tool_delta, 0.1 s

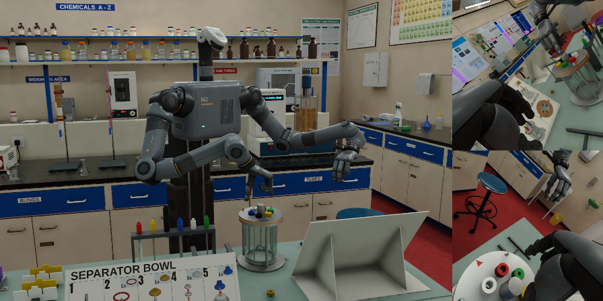R 122 461 1430, 2 100 0, 93 -2 38, 67, tips 17 -10 123, 29 102 125, 6 44 78, -13 40 66. L 463 449 1595, -19 94 -29, 51 35 79, 33, tips 17 -22 123, 26 -71 124, 6 -71 124, -13 -40 67. Base. Camera 730, 0 20 98, 100 2 0

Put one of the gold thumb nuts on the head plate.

R500500500500500500504t500498499i500504498m500500497r500500500 L500500500500500500501t500500500i500501500m500500500r500500499 B500500500
